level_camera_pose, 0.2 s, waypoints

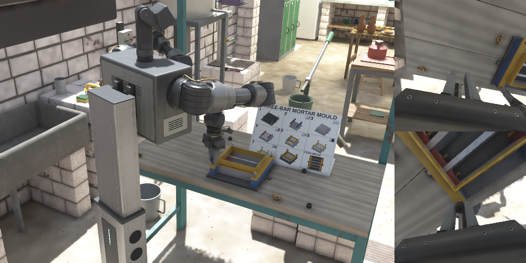R 86 979 1733, 0 100 0, 63 0 -78, 21. L -77 860 1935, 0 100 0, 88 0 -48, 20. Base. Camera 1933, 0 43 90, 100 -1 0
R521745683500600500563500422021 L481715734500600500588500452020 B500500500

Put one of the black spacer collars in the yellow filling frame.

R521750683501600500564500423000 L481715734500600501588500452020
